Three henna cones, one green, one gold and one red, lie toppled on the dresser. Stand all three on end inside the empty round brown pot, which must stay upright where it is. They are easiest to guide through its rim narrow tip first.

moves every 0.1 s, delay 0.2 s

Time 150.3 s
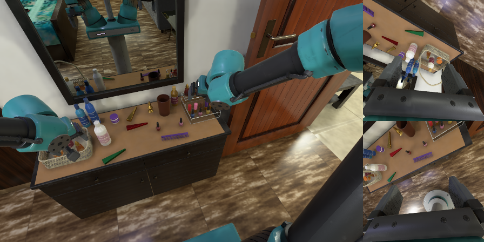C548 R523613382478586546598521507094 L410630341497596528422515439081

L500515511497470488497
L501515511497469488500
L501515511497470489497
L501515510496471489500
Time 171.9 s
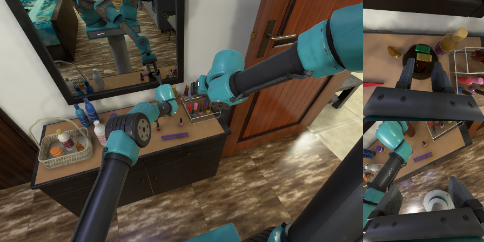C548 R523613382478586546598521507094 L476684463490573568599500515036

hold
hold
hold
hold
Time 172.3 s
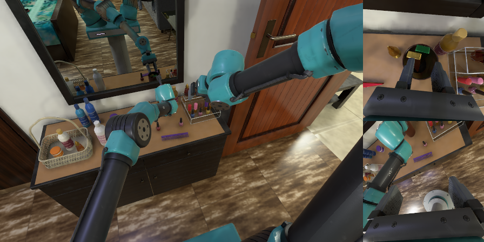C548 R523613382478586546598521507094 L476684463490573568599500515036

L500486497
L499474493500497498500
L492472488498489492500
L483484485495481485500
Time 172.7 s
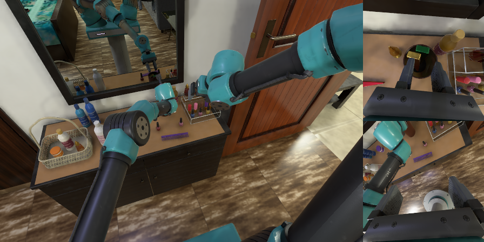C548 R523613382478586546598521507094 L476680463490572568599499516036

L476490485495477482500
L474497485494475481500
L472503485494474480500
L473507486494475481503
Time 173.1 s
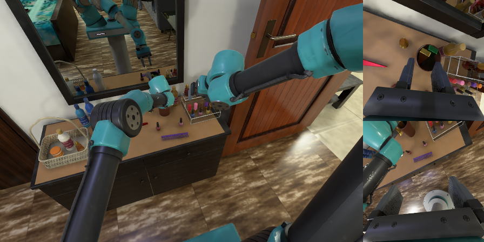C548 R523613382478586546598521507094 L468673456488579560588480544036

L472511486494475481500
L472513486494474481506
L471515486494474482500
L472516486493475482503
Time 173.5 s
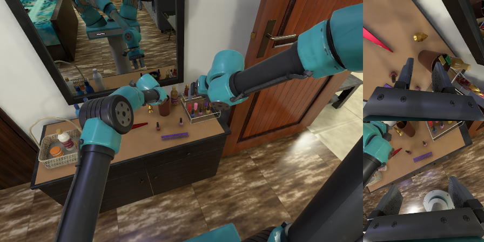C548 R523613382478586546598521507094 L456676450491587549556464574043

L472517485492475482500
L473518485492475482504
L474519485492475483500
L475520485491475483504
